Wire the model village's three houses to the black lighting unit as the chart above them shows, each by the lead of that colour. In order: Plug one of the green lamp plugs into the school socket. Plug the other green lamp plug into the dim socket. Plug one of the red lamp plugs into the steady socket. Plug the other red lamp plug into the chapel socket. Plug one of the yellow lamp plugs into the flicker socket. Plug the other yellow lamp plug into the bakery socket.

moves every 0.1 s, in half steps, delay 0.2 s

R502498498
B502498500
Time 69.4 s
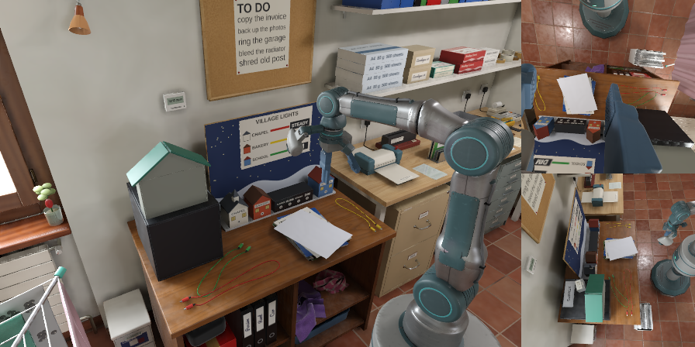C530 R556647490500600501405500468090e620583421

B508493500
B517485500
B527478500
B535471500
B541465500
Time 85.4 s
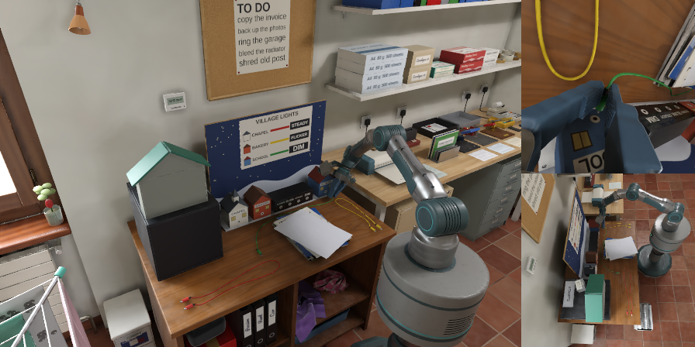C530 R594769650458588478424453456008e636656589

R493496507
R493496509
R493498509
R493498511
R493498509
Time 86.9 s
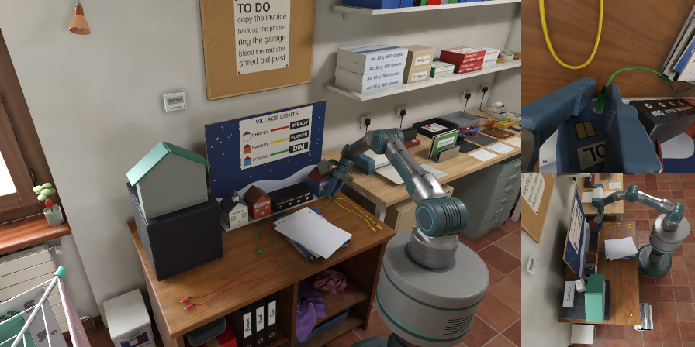C530 R592769653459588478424453455020e635659590

hold
R500500498
R502498500
R502498498500500500486
hold
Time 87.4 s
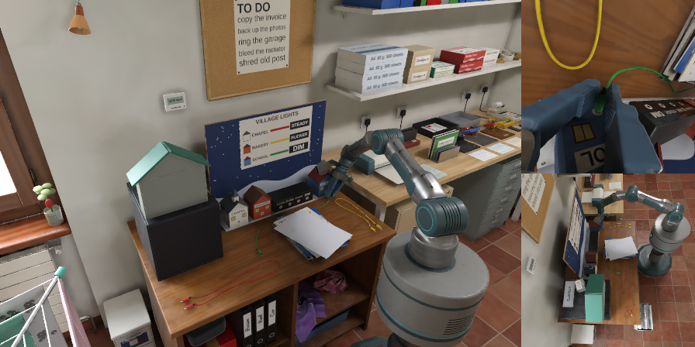C530 R591769653459588478424453456014e635659590

hold
hold
R498496500
R496496504
R493494511
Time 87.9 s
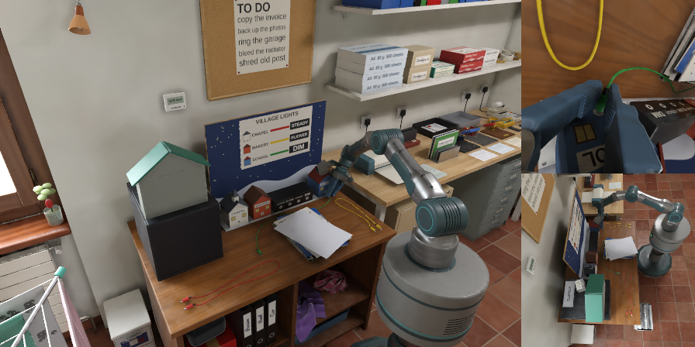C530 R591770653459588477424453456011e635660590

R490494515
R488494517
hold
hold
R498496502
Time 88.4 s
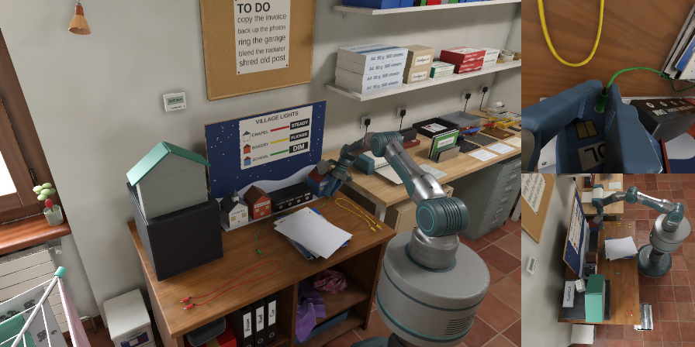C530 R591769654459588476423453456011e635663590

R501496494
hold
R501496494
R501496494
hold
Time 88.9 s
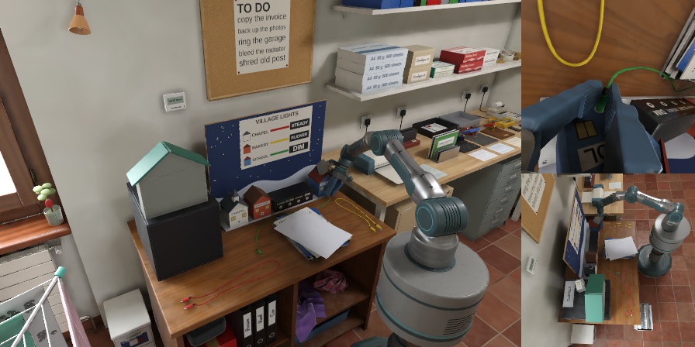C530 R591770654459588477424453456011e635661590

hold
R500496496
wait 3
R500498498
hold
hold
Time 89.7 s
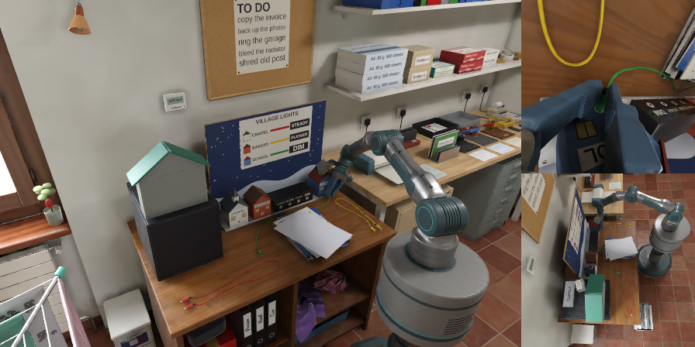C530 R591770654459588477423453456011e635661590

hold
R500498496500500500510
R500498496500500500507
hold
hold
R502494498
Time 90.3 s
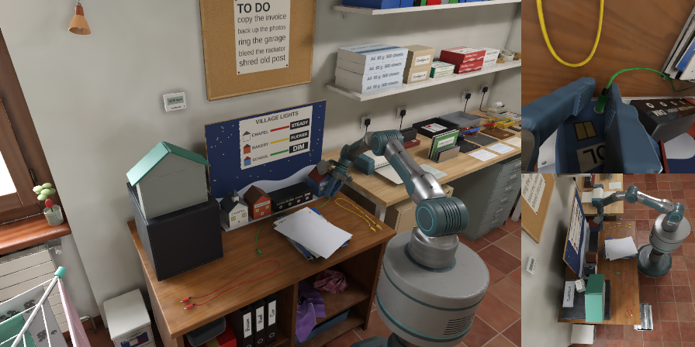C530 R591770654459588477424453456021e635661590

R506484495
R509468491
R511448489
R513436489
R511444491
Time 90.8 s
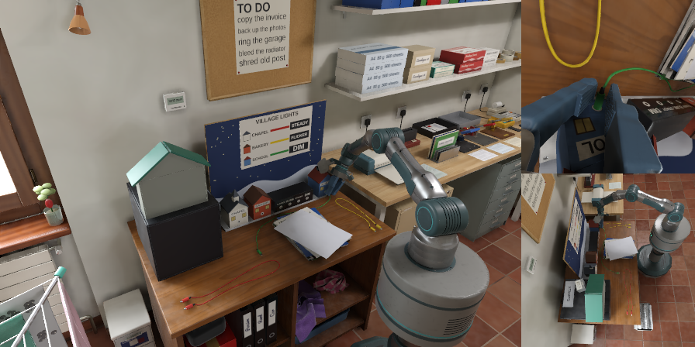C530 R592766653459588477424453456018e636658589

R507464493500500500500
R504484496
hold
hold
hold
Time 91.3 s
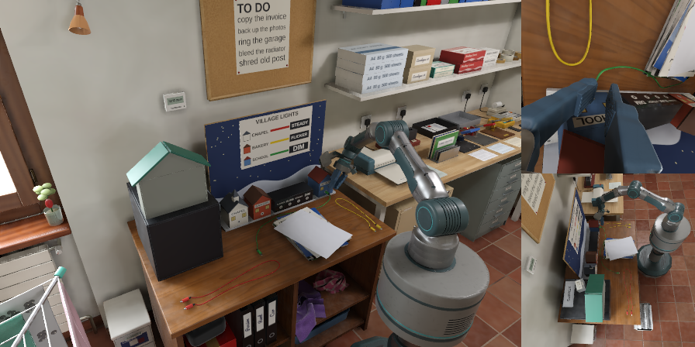C530 R594757652459588478424453456018e637649587

B499504500
B497513500
R498496496 B495527500
B492540499
B490551499
B488559499
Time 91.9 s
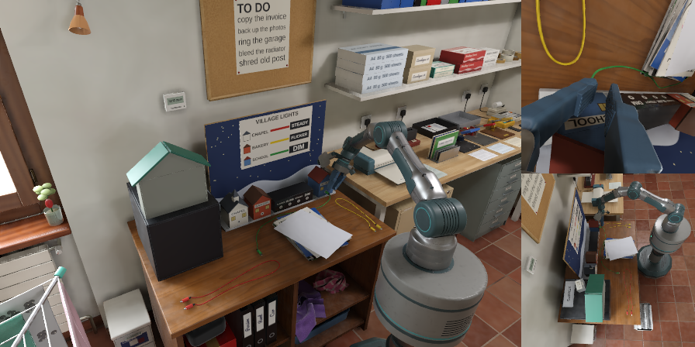C530 R588756648459588477424453456018e629649582

B487564499
B487565499
B487563499
B488558500
B490550500
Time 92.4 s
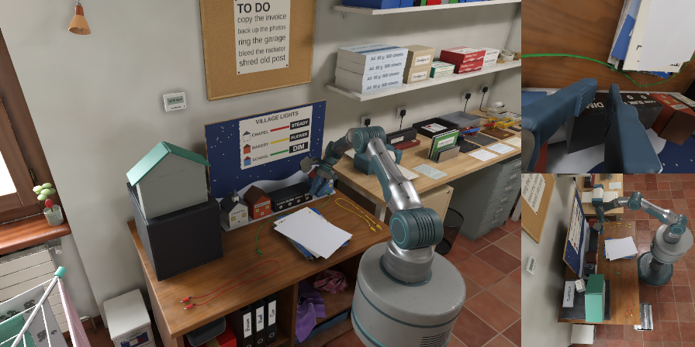C530 R564756634459588478423453456018e607649569

B493540500
B495527499
B497513500
hold
hold
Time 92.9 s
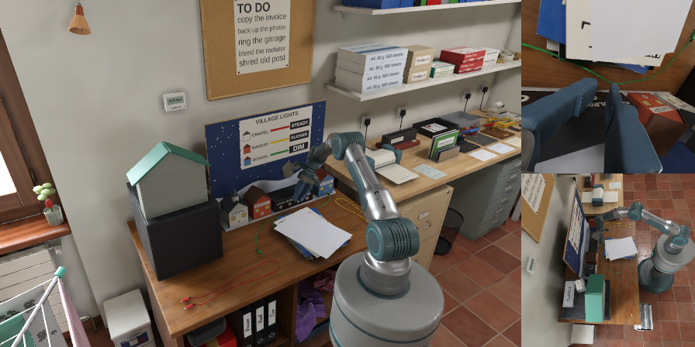C530 R543757623459589478423453456018e587649558

hold
hold
hold
hold
R497498492500494500522
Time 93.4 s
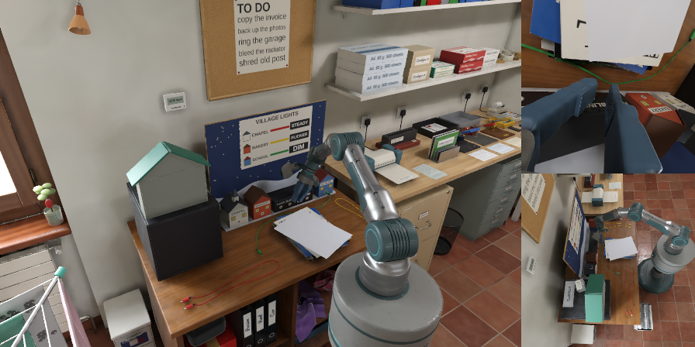C530 R543757622459588478423453456018e586649557

R492498485500484500500
R485498471502470498500
R480498460502458498500
R472496447502444498500
R472498441502436498500
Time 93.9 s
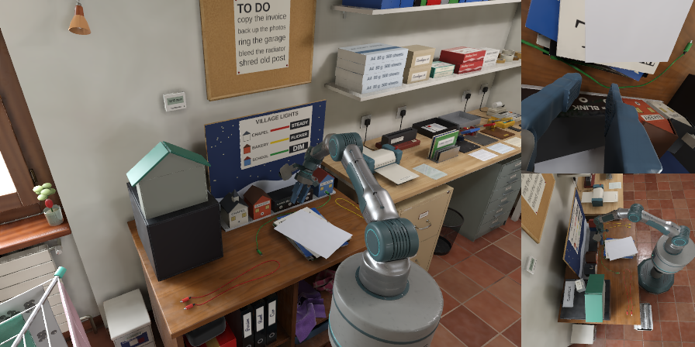C530 R541757619463589473430454445040e584650557

R470496441502434498500
R470496441502434498500
R470496443502434498500
R472498443502434500500
R472498443502434500500
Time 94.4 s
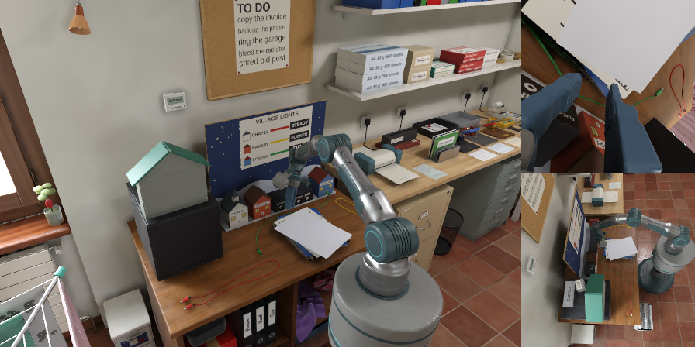C530 R533756603487590459474457414040e571650553

R472498443502434500500
R470498443502434500500
R472496445504434500500
R472496447504434500500
R472496447502434502500
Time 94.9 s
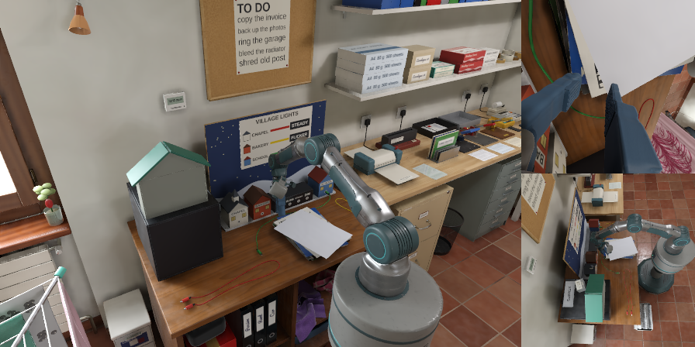C530 R526757591509591460522459412040e561647547

R470498449502434502500
R470498449502434502500
R470498447502434502500
R470496449502434502500
R470496449502434502500
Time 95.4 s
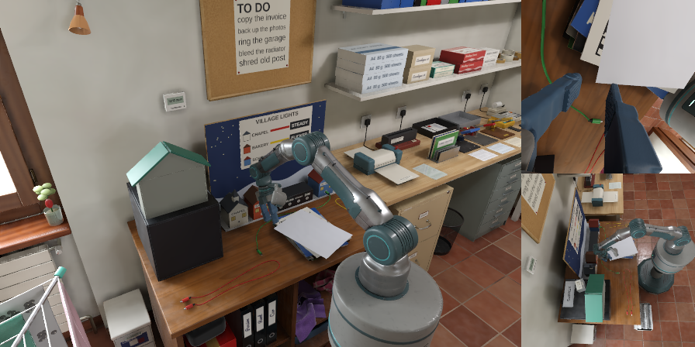C530 R517757576529592475572462442040e547639534

R468496449502434504500
R468498449500434504500
R466496449500434504500
R466498449500434504500
R466498449500434504500
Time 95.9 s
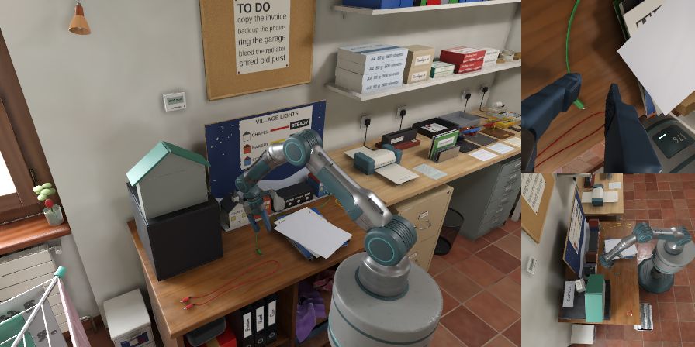C530 R510757565535593494592464486040e540633523

R471500455500436504500
R474504463500438504500
R481520472498448502500
R488536481498458502500
R497540492500474502500
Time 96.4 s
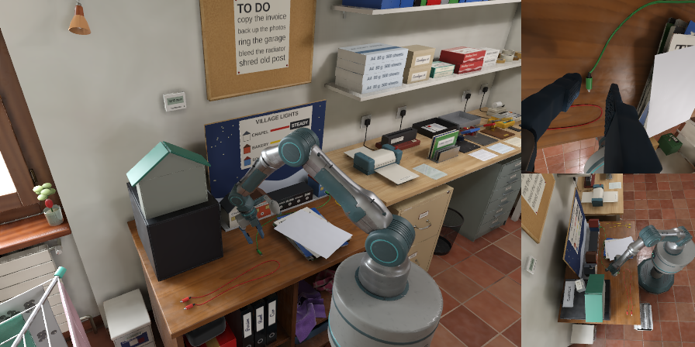C530 R501758554530594514586467539040e536627510

R500528498500488502500
R502512500
hold
hold
hold
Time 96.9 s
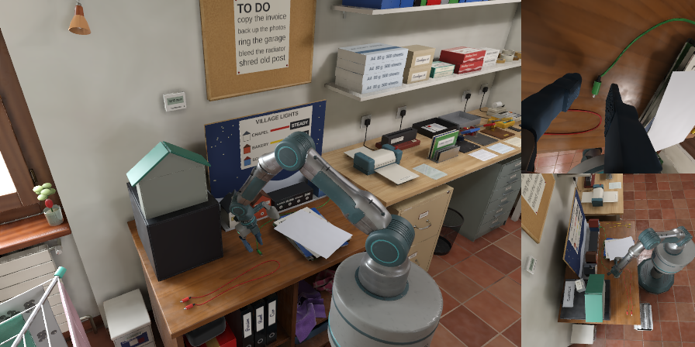C530 R500765553527595518579467552040e532630509

hold
hold
R504498500
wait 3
R504520500500500500475
R504542502
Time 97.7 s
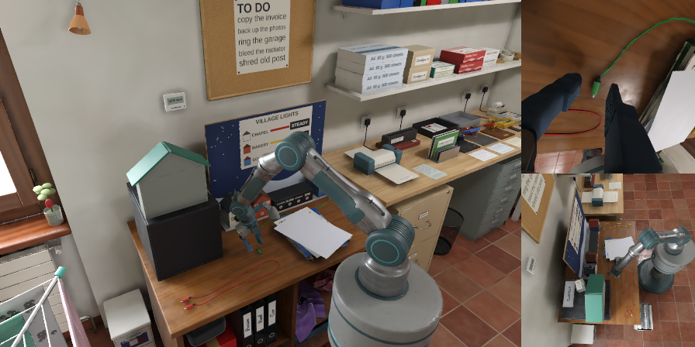C530 R500765553527595518579468552040e533630509

R504546502
R502532502
R502518500
R504512500
R502508500
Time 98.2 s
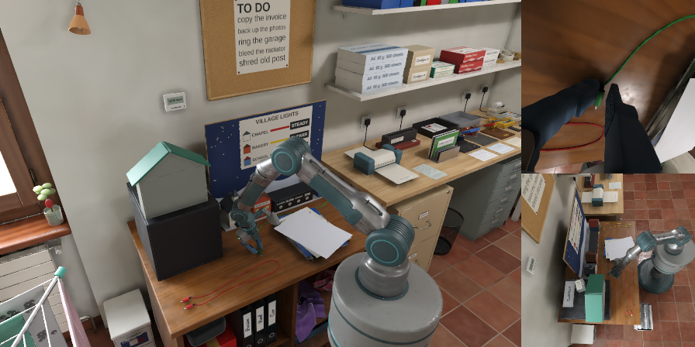C530 R501774553528595517579467552015e530635511

R502506498
R502504498502500498500
R502502498504500496500
R502502500504500496500
hold
